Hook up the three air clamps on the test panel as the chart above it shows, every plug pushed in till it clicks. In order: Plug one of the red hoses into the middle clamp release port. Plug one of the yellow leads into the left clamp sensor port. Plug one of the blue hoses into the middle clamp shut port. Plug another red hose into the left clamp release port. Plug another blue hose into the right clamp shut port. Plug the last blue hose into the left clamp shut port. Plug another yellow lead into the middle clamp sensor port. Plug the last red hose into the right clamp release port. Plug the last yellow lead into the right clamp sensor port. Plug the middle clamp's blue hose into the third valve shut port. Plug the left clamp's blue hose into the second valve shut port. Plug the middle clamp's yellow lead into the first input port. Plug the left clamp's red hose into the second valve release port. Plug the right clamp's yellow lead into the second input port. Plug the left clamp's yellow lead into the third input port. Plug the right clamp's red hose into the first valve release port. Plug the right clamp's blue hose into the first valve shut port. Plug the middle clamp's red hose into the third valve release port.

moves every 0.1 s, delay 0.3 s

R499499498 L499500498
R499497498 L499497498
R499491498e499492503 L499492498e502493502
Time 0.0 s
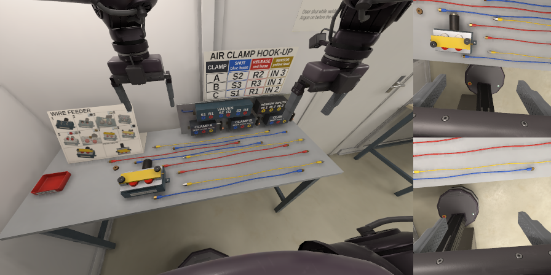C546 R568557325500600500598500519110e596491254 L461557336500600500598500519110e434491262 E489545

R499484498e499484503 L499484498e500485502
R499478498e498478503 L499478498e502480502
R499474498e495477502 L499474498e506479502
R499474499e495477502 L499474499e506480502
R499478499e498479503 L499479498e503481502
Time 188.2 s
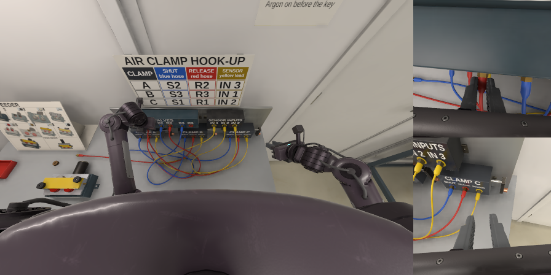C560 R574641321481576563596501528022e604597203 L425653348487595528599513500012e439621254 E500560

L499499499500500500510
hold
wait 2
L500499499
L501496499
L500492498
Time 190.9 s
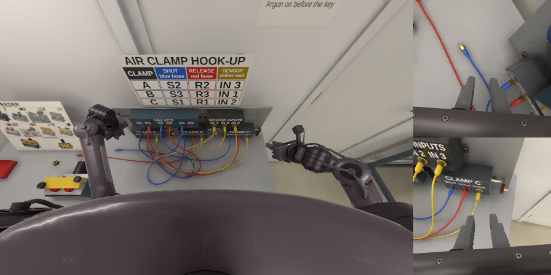C560 R574641321481576563596501528022e604597203 L385657340472595512555505583022e423619250 E500560

L483524497502483500500
L483524497502482500500
L484524497502483500500
L487524497501485500500e490493508
L490522498501489500500
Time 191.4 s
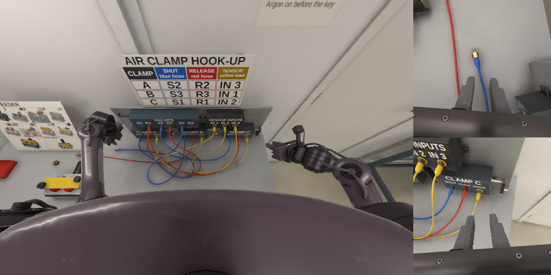C560 R574641321481575563596501528022e604597203 L376669339470595506527503596022e416617250 E500560

L493519499501492500500
L497514498501495500500
L500507499
L501503499
hold
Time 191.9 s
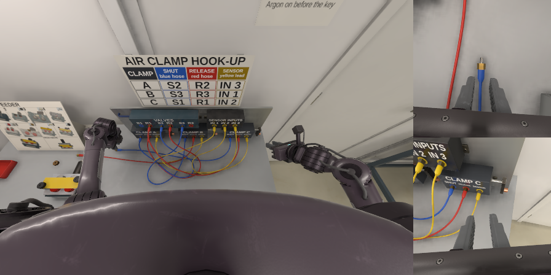C560 R574641321481576563596501528022e604597203 L369682338469595500502501600022e412614253 E500560

hold
hold
hold
L501499499
L502499499
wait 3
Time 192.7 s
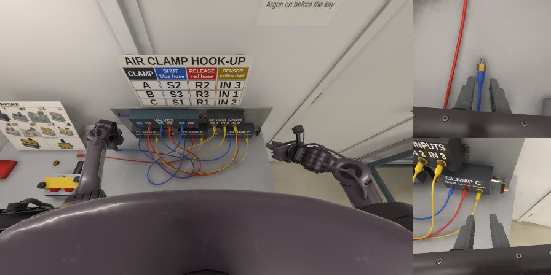C560 R574641321481576563596501528022e604597203 L369684338469595500501500600022e412614253 E500560

L497506498500498500500
L495512498
L495517498
L497519498501499500500
L499514499
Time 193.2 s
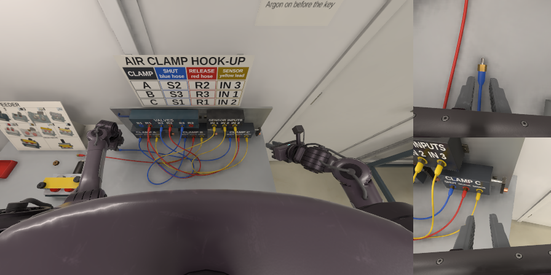C560 R574641321481576563596501528022e604597203 L369686338469595499499501600022e412614254 E500560

L500507499
L501503499
hold
L501501499500500500477
hold
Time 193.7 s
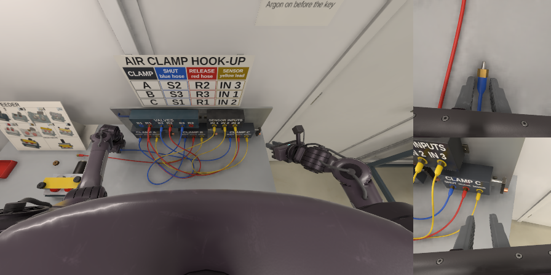C560 R574641321481576563596501528022e604597203 L368693337469595500498500600023e412613256 E500560

hold
hold
hold
hold
hold
hold
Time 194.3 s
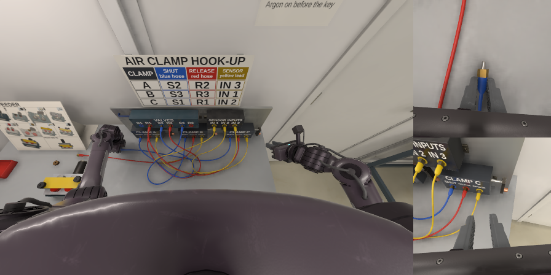C560 R574641321481576563596501528022e604597203 L367693338469595500498500600013e411613257 E500560

L501497499500501500500
L502491499500502500500
L503482499500504500500
L506474498499506500500
L508469498499509500500
L509468498499512500500
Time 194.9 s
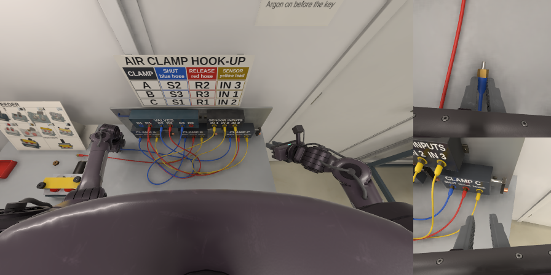C560 R574641321481576563596501528022e604597203 L368691337469595500500500600012e412613255 E500560

L510469498498515500500
L511469499498517501500
L512470499498518501500
L512470498498518500500
L512470498499518500500
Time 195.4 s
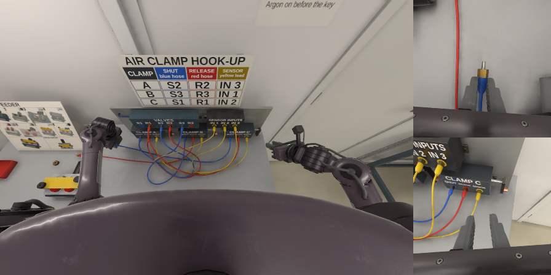C560 R574641321481575563596501528022e604597203 L373674337469595505522502597012e414616249 E500560

L512470499499518500500
L512471499498518500500
L514473499498519501500
L517479498498519501500e522503512
L519484499498518501500
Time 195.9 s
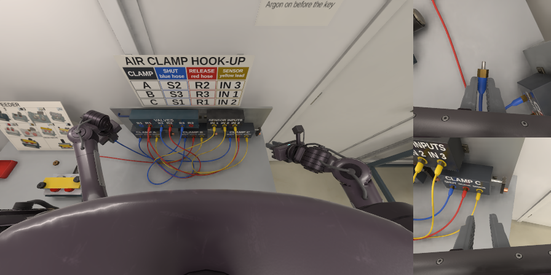C560 R574641321481576563596501528022e604597203 L380658337472595513554504584012e421619247 E500560

L522491499499518501500
L526496499499519500500
L528499499499519500500
L527500500499518501500
L526500499499519501500
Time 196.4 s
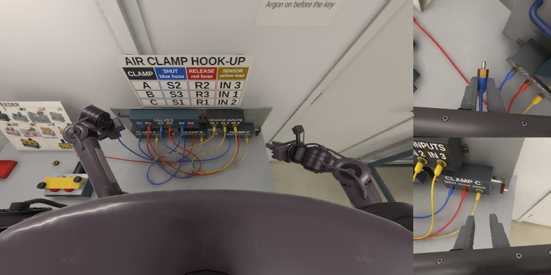C560 R574641321481576563596501528022e604597203 L390650336476595520580508559012e433621251 E500560

L526500499499519501500
L525500499499518501500
L524500500499518501500
L520502503500516501500
L515504507500513501500
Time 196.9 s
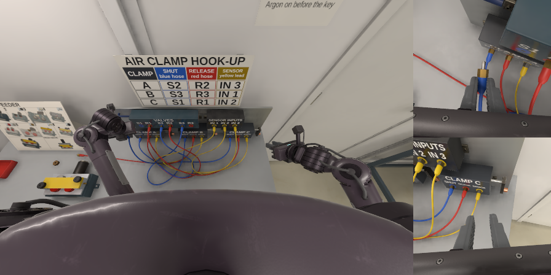C560 R574641321481576563596501528022e604597203 L405650336482595526596511526012e443622250 E500560

L509507510500509500500
L504507512500506500500
L501506510500504500500
L499503506
L499501502
